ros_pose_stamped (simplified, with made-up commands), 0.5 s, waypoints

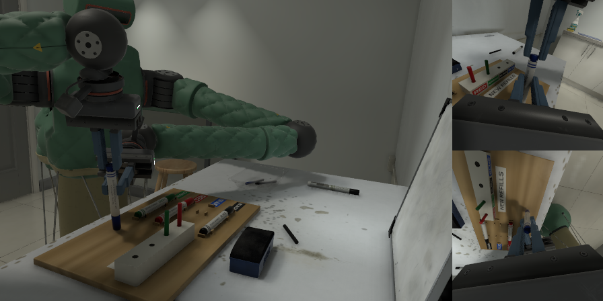R 741 -72 159, -23 11 -97, -47 -88 1, 14. L 724 -63 104, 87 -43 -24, -44 -90 0, 15. Base. Camera 1359 -172 320, -86 46 -22, 46 89 5
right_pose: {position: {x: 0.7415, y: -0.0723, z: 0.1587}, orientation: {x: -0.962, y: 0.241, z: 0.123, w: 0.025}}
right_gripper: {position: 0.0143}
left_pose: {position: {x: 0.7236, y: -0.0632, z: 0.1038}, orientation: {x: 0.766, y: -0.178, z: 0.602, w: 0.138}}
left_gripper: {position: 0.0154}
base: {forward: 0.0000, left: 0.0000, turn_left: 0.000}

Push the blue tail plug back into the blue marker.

right_pose: {position: {x: 0.7412, y: -0.0724, z: 0.1576}, orientation: {x: -0.963, y: 0.240, z: 0.123, w: 0.025}}
right_gripper: {position: 0.0046}
left_pose: {position: {x: 0.7234, y: -0.0634, z: 0.1035}, orientation: {x: 0.766, y: -0.177, z: 0.602, w: 0.138}}
left_gripper: {position: 0.0304}
base: {forward: -0.0001, left: 0.0000, turn_left: 0.000}
